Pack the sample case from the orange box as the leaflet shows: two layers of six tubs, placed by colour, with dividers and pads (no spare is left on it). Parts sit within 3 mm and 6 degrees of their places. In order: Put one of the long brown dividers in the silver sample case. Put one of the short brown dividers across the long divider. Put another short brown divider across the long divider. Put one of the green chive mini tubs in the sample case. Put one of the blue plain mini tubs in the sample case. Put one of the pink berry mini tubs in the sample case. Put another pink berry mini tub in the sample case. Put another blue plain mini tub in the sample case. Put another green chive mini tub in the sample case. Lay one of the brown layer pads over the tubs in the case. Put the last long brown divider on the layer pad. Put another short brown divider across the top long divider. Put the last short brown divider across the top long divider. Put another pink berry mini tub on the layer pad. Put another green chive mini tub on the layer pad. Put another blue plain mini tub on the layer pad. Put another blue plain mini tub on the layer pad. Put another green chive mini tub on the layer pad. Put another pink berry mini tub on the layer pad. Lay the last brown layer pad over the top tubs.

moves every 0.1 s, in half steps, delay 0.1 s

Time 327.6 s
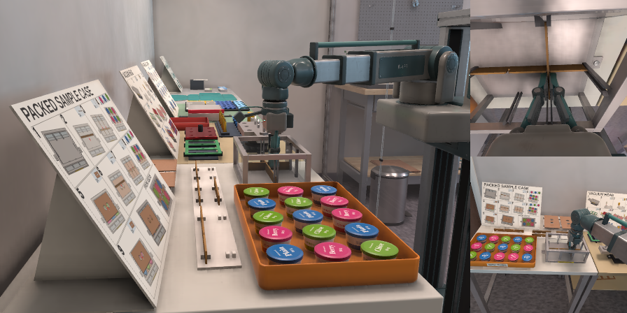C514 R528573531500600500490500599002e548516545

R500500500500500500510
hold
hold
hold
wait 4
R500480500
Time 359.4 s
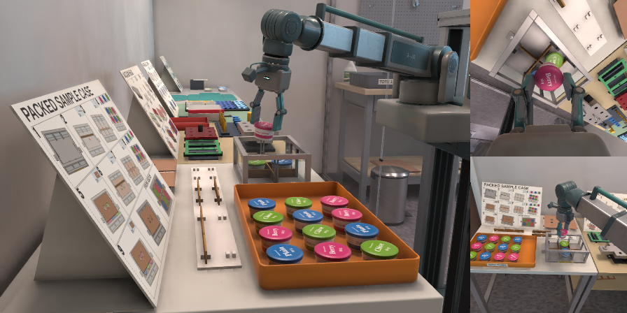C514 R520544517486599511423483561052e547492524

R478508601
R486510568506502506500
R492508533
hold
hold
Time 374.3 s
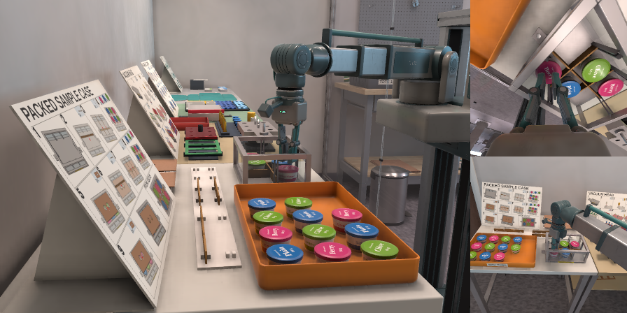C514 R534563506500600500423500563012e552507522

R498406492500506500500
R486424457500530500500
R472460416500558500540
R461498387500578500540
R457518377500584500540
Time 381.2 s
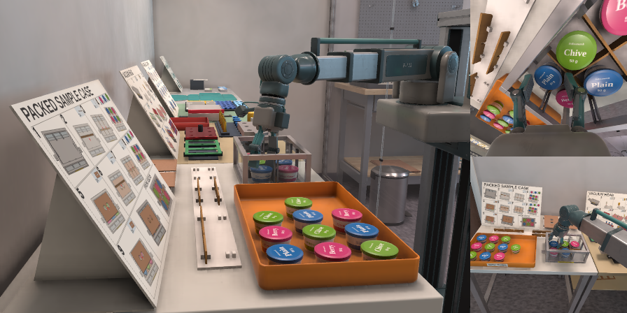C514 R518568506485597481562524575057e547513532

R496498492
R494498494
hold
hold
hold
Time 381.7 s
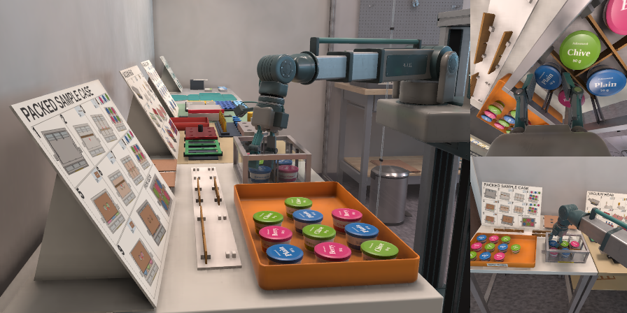C514 R518568505485597481562524575049e546513531

R500498500
R505486503
R510466509
R518434520
R524410518501500498500
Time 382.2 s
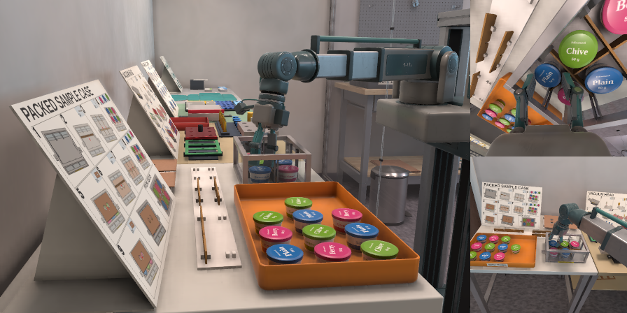C514 R518565506485597481562524575049e547511532

R528422476505500496500
R531448422509500494511
R528478379511500491500
R526496365512500489500
R524506364512500489500
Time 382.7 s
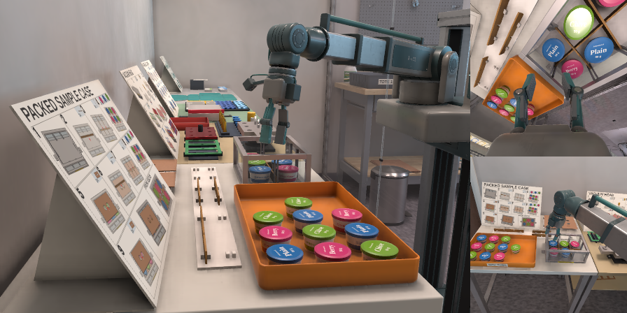C514 R525551496488598486562519576051e550498521

R523510366512500489500
R523518366512500489500
R522526370511500491500
R522546382510500492500
R517560400508500491500
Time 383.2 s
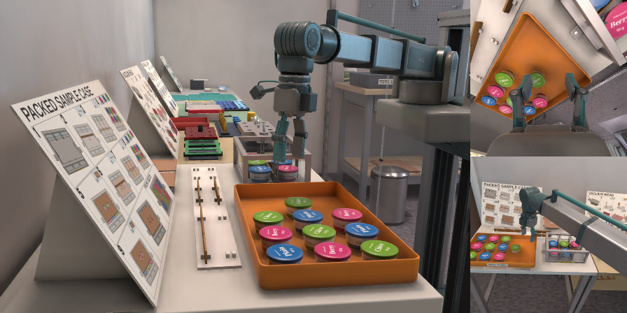C514 R530554465496600496563506577060e548499487

R511562433
R506550466502500497500
R505528489
R501512498
hold
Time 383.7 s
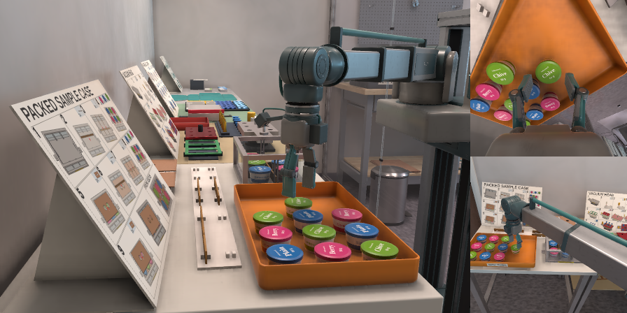C514 R533566451500600500564500577060e548509471

hold
hold
R500516500
R500530500
R500532500
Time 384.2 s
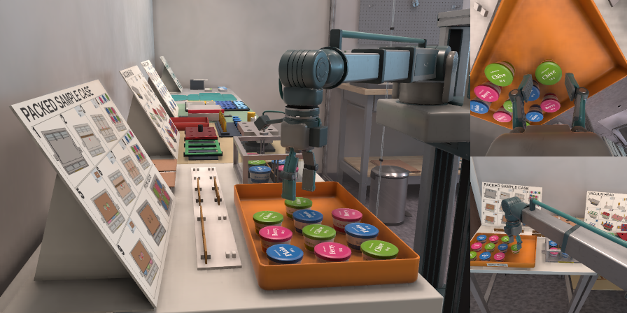C514 R533568451500600500564500577060e548510471

R500522500
hold
hold
hold
R500500500500500500490
hold
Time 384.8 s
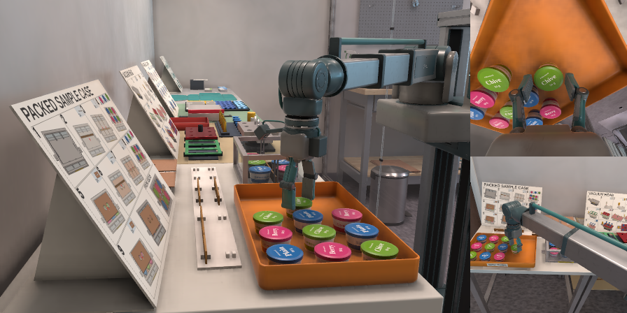C514 R533571451500600500564500577060e548514471

hold
hold
hold
hold
R500500500500500500496
hold
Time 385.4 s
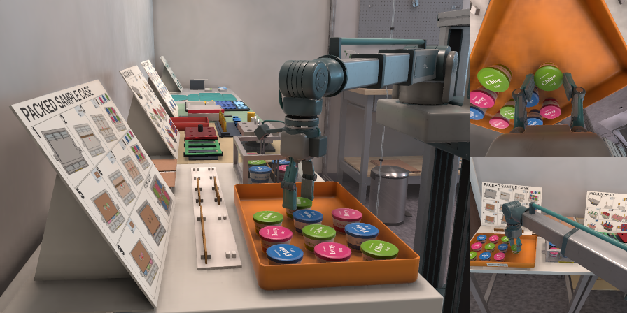C514 R533571451500600500564500577052e548514471

hold
R501482503
R500460507
R498430525501500498500
R498410547505500496500
R495408579506500494500
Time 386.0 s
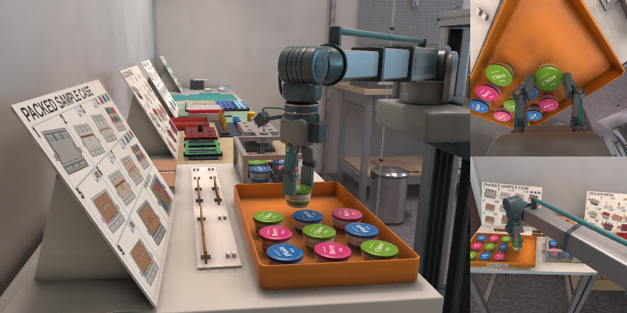C514 R532563454500600500564499577052e548509472

R496420606507500493500
R493444628507500493500
R492462637509500494500
R491476641510500492500
R493482643510500492500
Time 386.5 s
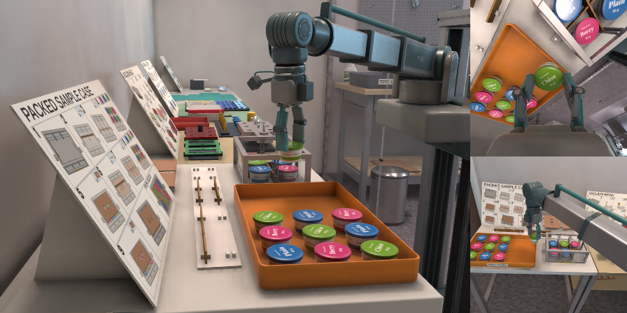C514 R531548480505600506563492577052e545494492

R494484641510500492500
R494484641510500492500
R493484643512500493500
R491486641512500493500
R491494639510500492500
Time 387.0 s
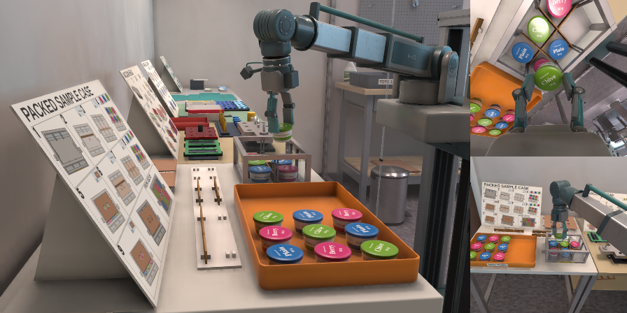C514 R529544513511598513563483576052e542492519

R493500628509500494500
R494510598508500496500
R496518563
R498516528
hold
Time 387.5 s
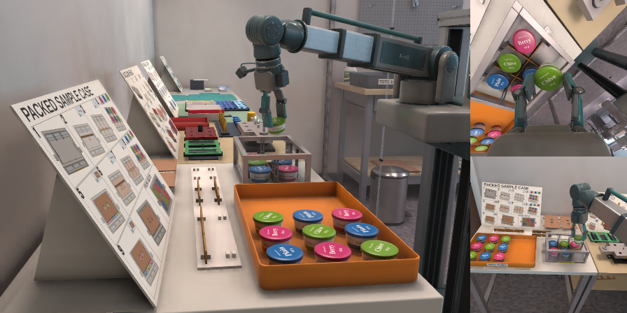C514 R528546536515597518562476575052e540493539

hold
R500500500
hold
R500502500
R502516501501500498500
R502536501
R501558503
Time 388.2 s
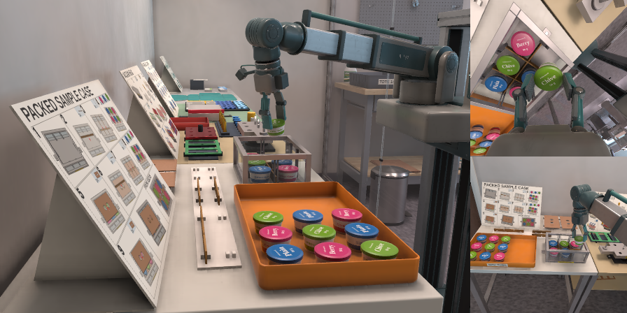C514 R528547537515597519562476575052e540495540

R501570503
R502576504
R503572502
R502558501
R502540501
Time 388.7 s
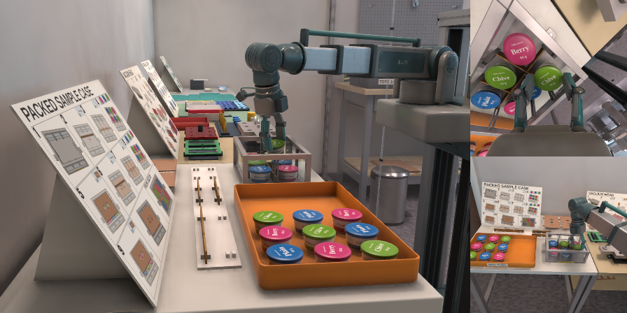C514 R528561537516597519562475575052e540508540

R500522500
R502510501500500500510
R500504500500500500504
R500500500
hold
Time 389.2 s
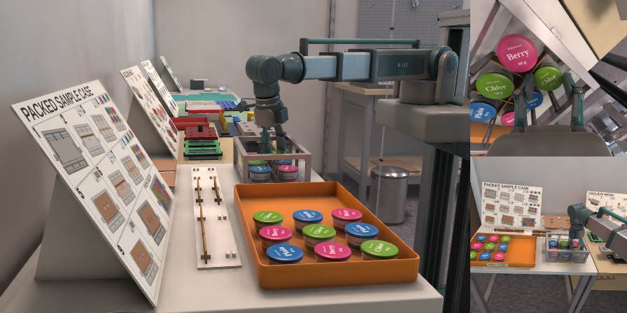C514 R529568537516597519562475575055e541513540

hold
hold
R502500501500500500492
R502500504
R506498506
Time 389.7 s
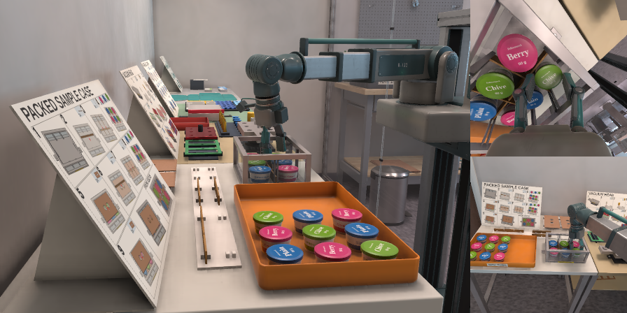C514 R529568537516597519562475575048e541513540

R506498506
hold
hold
hold
R494482494
R487458487498496499500
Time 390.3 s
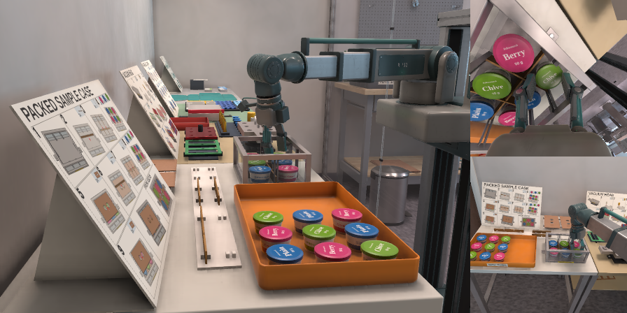C514 R530568538516597519562475575048e542513541

R469426472494480498500
R449404458489458495500
R424410449486436493500
R403434444484420492482
R387466446481412492500
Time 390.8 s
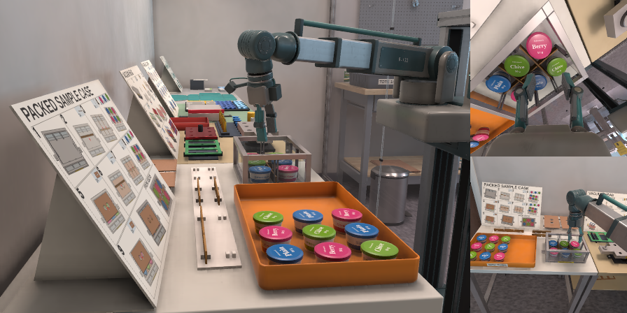C514 R521552531514598517543479588048e534499536

R382492447481408492500
R379512450482408495500
R378524452483406496500
R377530453483406496500
R377530453485406497500
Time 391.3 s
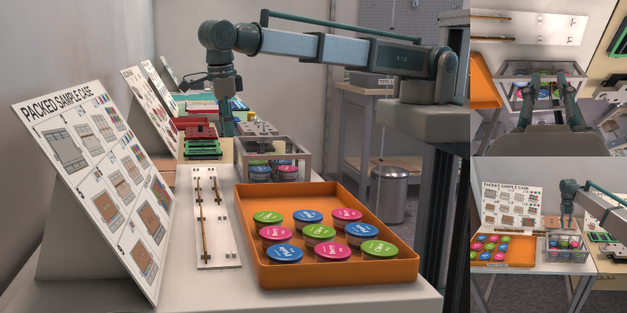C514 R494550519509599511472492596030e510496526

R379530454486406500500
R380530453486406500500
R380532453487406501500
R379536454489406502500
R380544455489408505500
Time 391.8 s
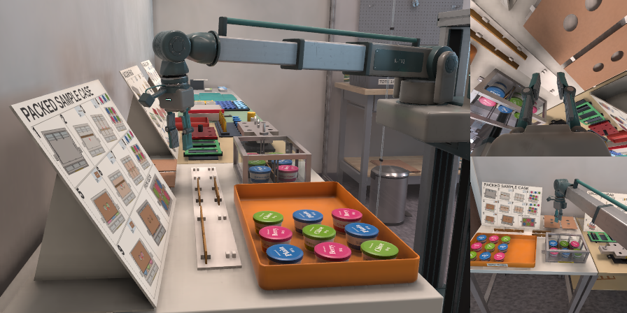C514 R466557508505600505414502551030e485502518

R388548458489412505500
R416550467492432504500
R447546479495456504500
R476528489498478503500
hold
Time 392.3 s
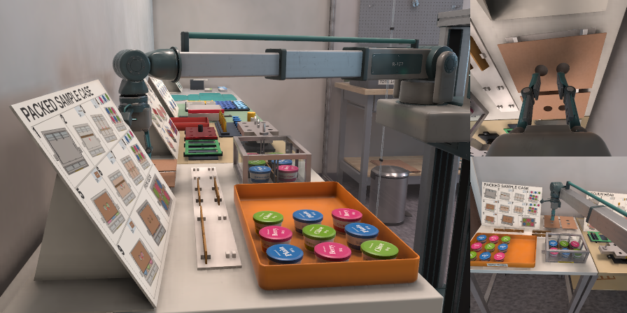C514 R444568500501600500400501494030e465511512

hold
hold
R500514500
R501528498
R501530498
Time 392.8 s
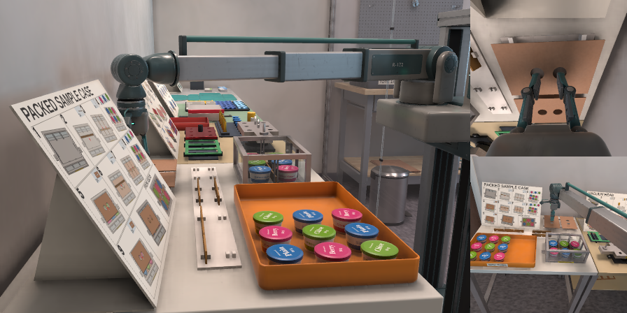C514 R443570499500600500401500490030e465513512

R501520498
hold
hold
R500500500500500500482
hold
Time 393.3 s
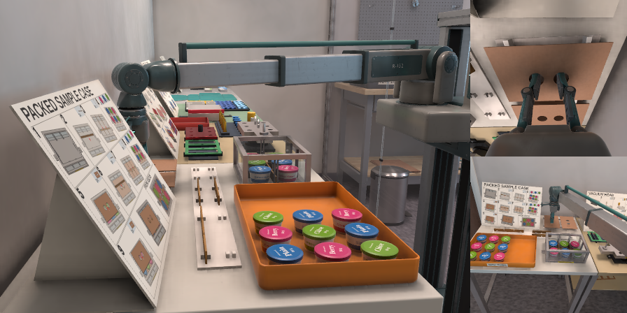C514 R443574499500600500401500490030e465517511

hold
hold
hold
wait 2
R500500500500500500494
hold
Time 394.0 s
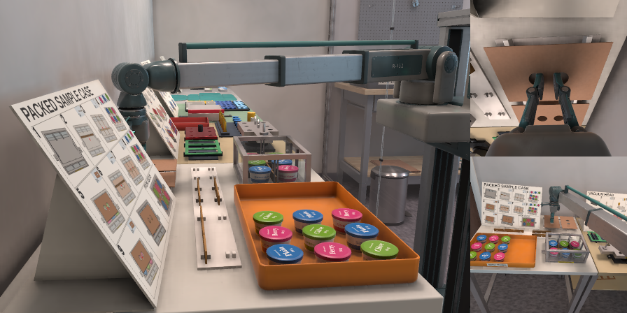C514 R443574499500600500401500490017e465517511

hold
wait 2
R500484500
R502462501500502500500
R517430504500512500500
R537410510500524500500
